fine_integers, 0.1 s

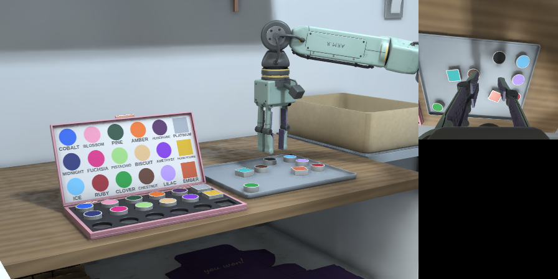R 713 10 67, 0 0 -100, 7 -100 0, 39. Base. Camera -332 812 345, 84 -50 -20, -52 -86 -1
71347,1031,6663,-31369,-1031,6,3950,0,0,0

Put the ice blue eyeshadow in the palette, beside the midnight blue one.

73693,-3546,6468,-31351,-1324,14,3950,-15,-20,-1
